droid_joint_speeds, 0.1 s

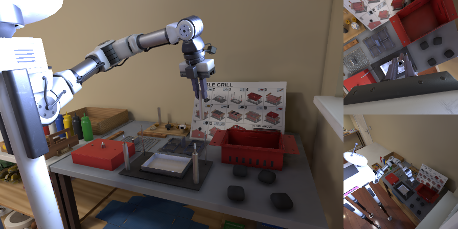R joints -4 111 78 102 82 96 94, 591 -380 274, 24 -6 -97, -24 -97 0, 17. Torso joints 622. Base. Camera -128 -604 423, 87 42 -28, 41 -91 -6

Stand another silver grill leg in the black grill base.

[0.15, 0.05, 0.01, -0.04, -0.04, 0.02, -0.11, 1.00, 0.000, 0.000, 0.000, 0.00]
